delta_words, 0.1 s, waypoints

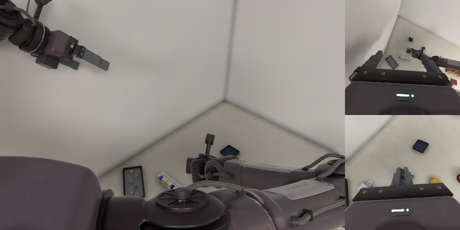R 101 691 671, 13 64 75, 99 0 -17, 9. L -209 297 623, 56 68 47, 79 -26 -56, 110. Camera 763, -1 59 81, 100 2 0

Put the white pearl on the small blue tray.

R right 1 up 6 tipaway 0 close 9 L right 0 tipaway 0
